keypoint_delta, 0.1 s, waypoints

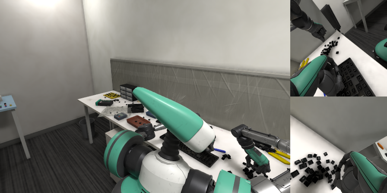R 560 621 603, 0 100 1, 66 1 -75, 4, tips 18 33 106, 19 59 108, 6 45 64, -10 42 58, -22 41 52. L 375 643 790, 0 100 -1, -66 0 75, 3, tips 18 -33 106, 18 -59 108, 6 -44 65, -10 -42 57, -22 -41 53. Base. Camera 702, 0 33 95, 100 1 0

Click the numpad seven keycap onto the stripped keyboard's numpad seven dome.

R499501500504499498498499505t500503499i501496498m500500501r500500500l501499500 L506523509509501502503501509t500497499i501503499m500500501r500500500l501501501 B500500500
